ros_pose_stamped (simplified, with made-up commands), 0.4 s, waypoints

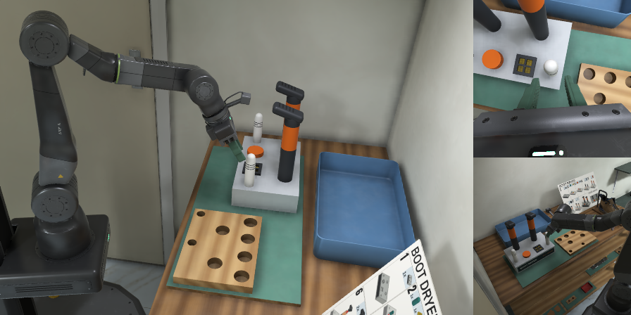R 561 11 992, 48 1 -88, 2 -100 0, 41. Base. Camera 394 -1035 1673, 13 82 -55, 99 -12 5
pose: {position: {x: 0.5613, y: 0.0111, z: 0.9923}, orientation: {x: -0.969, y: -0.008, z: -0.246, w: 0.002}}
gripper: {position: 0.0407}
base: {forward: 0.0000, left: 0.0000, turn_left: 0.000}

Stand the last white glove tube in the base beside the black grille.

pose: {position: {x: 0.4926, y: 0.0096, z: 1.0299}, orientation: {x: -0.970, y: -0.009, z: -0.241, w: 0.002}}
gripper: {position: 0.0797}
base: {forward: -0.0001, left: -0.0001, turn_left: 0.000}
